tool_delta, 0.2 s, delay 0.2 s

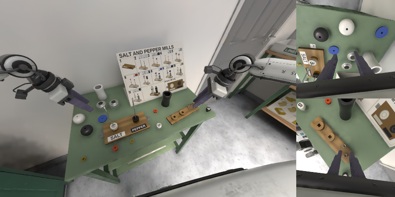R 267 417 362, -27 96 10, 35 0 94, 25. L -302 382 318, 27 94 21, -63 0 77, 55. Base. Camera 470, 0 72 69, 100 0 0

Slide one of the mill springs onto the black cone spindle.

R497500512500500500483 L500500500500500500500 B500500500
